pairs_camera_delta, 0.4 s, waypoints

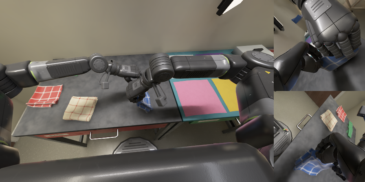R 6 43 500, 16 44 89, -98 17 9, 0, tips 16 43 122, 21 57 125, 4 56 125, -12 52 122, -28 53 109. L 2 -41 553, 30 44 85, -95 24 21, 0, tips 16 -43 122, 21 -59 125, 4 -58 125, -12 -53 122, -28 -56 109. Base. Head -5 56. Camera 1411, 0 -55 -84

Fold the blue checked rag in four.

R: position x=-36 y=+17 z=+20 rotation rx=+0.7 ry=+4.7 rz=-3.0 thumb thumb_x=+0 thumb_y=+8 thumb_z=-3 index index_x=+0 index_y=-9 index_z=-4 middle middle_x=+1 middle_y=-3 middle_z=-2 ring ring_x=+0 ring_y=+0 ring_z=+0 little little_x=+0 little_y=+0 little_z=+0 | L: position x=-36 y=+18 z=+21 rotation rx=+0.5 ry=+4.6 rz=-3.0 thumb thumb_x=+0 thumb_y=-7 thumb_z=-3 index index_x=+0 index_y=+7 index_z=-3 middle middle_x=+0 middle_y=+3 middle_z=-1 ring ring_x=+0 ring_y=+0 ring_z=+0 little little_x=+0 little_y=+0 little_z=+0 | base forward=+0 left=+0 turn_left=+0.0 | head pan=+0.2 tilt=+0.0
